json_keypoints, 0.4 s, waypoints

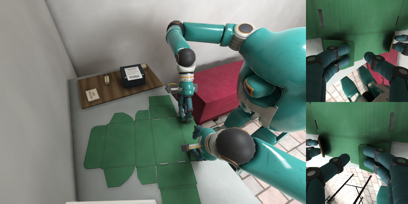R 485 -33 51, 15 50 -85, -25 -81 -53, 23, tips 0 -21 146, 12 19 147, -12 19 147. L 518 90 52, -15 -51 -85, -24 -82 53, 23, tips 0 21 145, 12 -20 147, -12 -19 147. Base. Camera 768 291 530, -27 -66 -70, -92 38 0
{"right": {"points": [466.8, -93.7, 152.7, 490.2, -15.9, 61.8, 479.7, -50.6, 39.4], "thumb": [0.0, -20.9, 145.6], "index": [11.5, 18.5, 146.9], "middle": [-11.5, 19.2, 147.1]}, "left": {"points": [536.5, 150.7, 154.4, 513.3, 72.5, 63.8, 523.6, 107.8, 41.0], "thumb": [0.0, 20.8, 145.2], "index": [11.5, -19.6, 146.6], "middle": [-11.5, -19.5, 146.7]}, "base": [0.0, 0.0, 0.000]}

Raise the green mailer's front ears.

{"right": {"points": [469.6, -80.1, 137.5, 493.4, -3.6, 45.3, 482.1, -41.5, 22.3], "thumb": [0.0, -20.7, 145.7], "index": [11.5, 19.6, 147.2], "middle": [-11.5, 23.1, 148.1]}, "left": {"points": [532.7, 136.8, 139.3, 509.4, 59.6, 47.4, 520.5, 98.3, 23.9], "thumb": [0.0, 20.8, 145.3], "index": [11.5, -22.7, 147.5], "middle": [-11.5, -21.6, 146.9]}, "base": [0.0, 0.1, 0.000]}
